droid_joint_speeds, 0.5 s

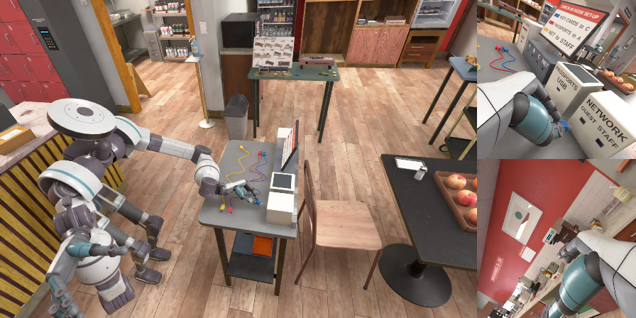R joints 73 31 22 135 -7 -93 94, 607 -568 490, 99 -12 3, -12 -99 6, 119, tips 21 -14 152, 30 130 154, 6 130 155. L joints 83 27 -60 109 -5 -100 142, 851 68 57, 79 -26 -55, -30 -95 1, 0, tips 22 -45 152, 25 -72 154, 9 -54 86. Torso joints 376. Base. Camera 993 -723 1023, -20 74 -65, 98 21 -6

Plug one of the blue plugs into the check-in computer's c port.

[0.00, 0.00, 0.00, 0.00, 0.00, 0.00, 0.00, 0.00, 0.000, 0.000, 0.000, 0.000, 0.000, 0.000, 0.000, 0.000, 0.000, -0.03, 0.22, 0.18, 0.07, 0.06, -0.13, 0.04, 1.00, 0.000, 0.000, 0.000, 0.000, 0.000, 0.000, 0.000, -0.002, -0.009, 0.001, 0.000, 0.000, 0.000]
